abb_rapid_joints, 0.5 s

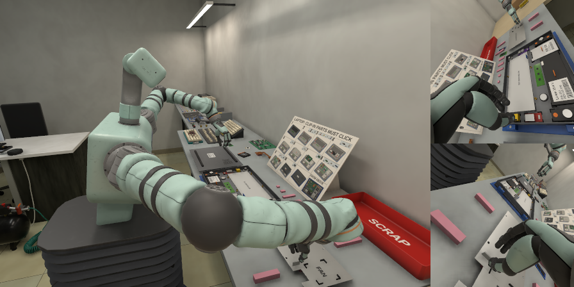R joints 74 88 -77 87 160 -77 -68, 485 -365 54, 0 0 -100, 0 100 0, 18, tips 13 24 104, 18 54 105, 3 55 105. L joints 106 100 -95 124 125 -48 -4, 454 249 162, 1 0 -100, -57 82 0, 13, tips 12 -27 104, 18 -53 106, 3 -52 105. Torso joints 179. Base. Camera 169 -792 534, 22 92 -32, 97 -24 -3
T_ROB_R: MoveAbsJ [73.6,87.8,-77.2,87.3,159.7,-77.0,-68.3], vmax, fine, tool0;
T_ROB_R: g_MoveTo 17.9;
T_ROB_R: Set_thumb [12.8,23.8,104.1];
T_ROB_R: Set_index [18.0,54.0,105.0];
T_ROB_R: Set_middle [3.5,54.7,105.0];
T_ROB_L: MoveAbsJ [106.5,99.6,-94.9,124.0,124.8,-48.3,-3.9], vmax, fine, tool0;
T_ROB_L: g_MoveTo 12.8;
T_ROB_L: Set_thumb [12.4,-26.8,104.4];
T_ROB_L: Set_index [18.0,-52.6,105.5];
T_ROB_L: Set_middle [3.1,-51.8,105.1];
Set_torso [179.1];
Set_base [0.0,0.0,0.0];

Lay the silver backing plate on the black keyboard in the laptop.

T_ROB_R: MoveAbsJ [70.4,85.6,-77.1,86.3,158.0,-74.1,-71.4], vmax, fine, tool0;
T_ROB_R: g_MoveTo 18.3;
T_ROB_R: Set_thumb [12.9,23.6,104.2];
T_ROB_R: Set_index [18.0,54.2,105.0];
T_ROB_R: Set_middle [3.5,54.7,104.9];
T_ROB_L: MoveAbsJ [106.5,99.6,-94.9,124.1,124.7,-48.3,-3.8], vmax, fine, tool0;
T_ROB_L: Set_thumb [12.3,-26.2,104.4];
T_ROB_L: Set_middle [3.1,-52.1,104.3];
Set_base [-0.1,-0.1,0.0];
